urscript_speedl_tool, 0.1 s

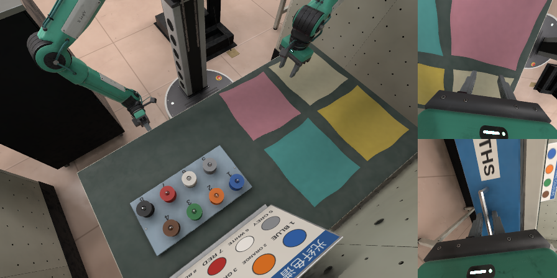R -279 912 442, 53 34 -78, 19 -94 -28, 22. L 298 667 611, 0 100 0, -56 0 83, 50. Base. Camera 1610, -2 91 42, 100 2 0

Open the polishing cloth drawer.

speedl(in_tool([0.000, 0.000, 0.000, 0.00, 0.00, 0.00]), a=5) # right
rq_move(222) # right
speedl(in_tool([0.000, 0.000, 0.000, 0.00, 0.00, 0.00]), a=5) # left
rq_move(139) # left
set_base([0.000, 0.000, 0.00])
